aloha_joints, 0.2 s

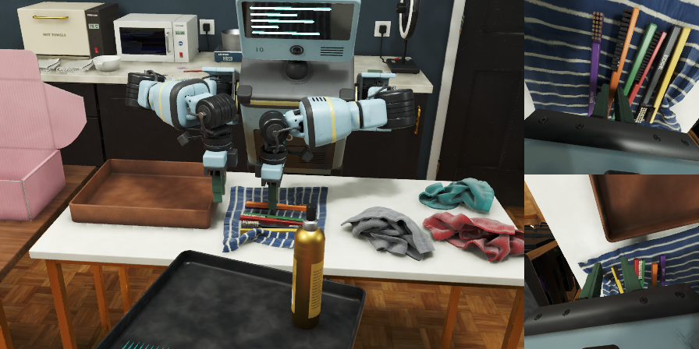R joints 145 30 -99 85 106 -92 -37, 584 -165 903, 1 1 -100, -100 0 -1, 31. L joints 141 5 -100 88 105 -83 -13, 495 -41 837, 1 1 -100, 100 -5 1, 11. Torso joints 260. Base. Camera 1674 38 1477, -90 -8 -43, -9 100 1
[2.459, 0.094, -1.741, 1.532, 1.830, -1.448, -0.219, 0.10, 2.526, 0.532, -1.720, 1.478, 1.843, -1.605, -0.640, 0.28, 0.260, 0.000, 0.000, 0.000]

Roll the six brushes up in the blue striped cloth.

[2.452, 0.083, -1.749, 1.524, 1.827, -1.438, -0.156, 0.08, 2.527, 0.532, -1.719, 1.478, 1.843, -1.606, -0.640, 0.28, 0.260, 0.000, 0.000, 0.000]
